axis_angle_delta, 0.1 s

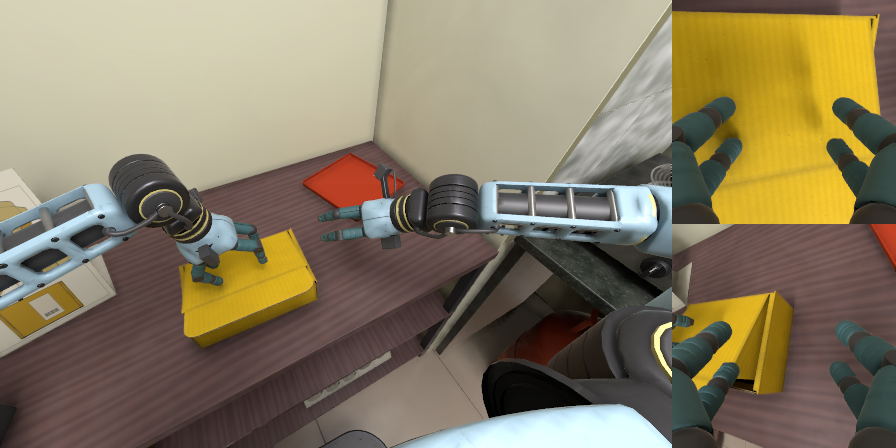R 457 -205 160, 64 45 -63, 16 -87 -46, 76, tips 19 -47 131, 19 46 131, -19 46 132, -19 -46 131. L 474 6 144, 13 -23 -96, -3 -97 23, 71, tips 19 44 131, 19 -44 131, -19 -43 131, -19 44 131. Base. Camera 124 -35 574, 61 -28 -74, -42 -91 0

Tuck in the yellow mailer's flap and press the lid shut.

right position: -1.5 1.2 0.0; rotation: -0.73 0.68 -0.07 6.9; gripper: 10.9; thumb: 0.0 -1.5 0.0; index: 0.0 1.7 0.0; middle: 0.0 1.6 0.0; ring: 0.0 -1.7 0.0
left position: 1.9 -0.4 -2.3; rotation: -0.80 -0.54 0.28 0.5; gripper: 7.2; thumb: 0.0 0.0 0.0; index: 0.0 0.0 0.0; middle: 0.0 -0.1 0.0; ring: 0.0 0.0 0.0
base: 0.0 0.0 0.0
